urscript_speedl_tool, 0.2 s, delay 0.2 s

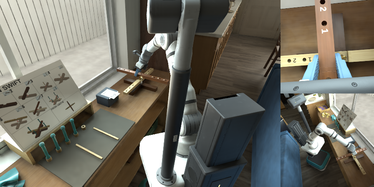R -27 637 1192, -35 92 19, 49 0 87, 32. Base. Camera 773, 0 57 82, 100 1 0

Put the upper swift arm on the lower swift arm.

speedl(in_tool([0.026, 0.036, 0.014, 0.00, 0.00, 0.00]), a=5)
rq_move(255)
set_base([0.000, 0.000, 0.00])
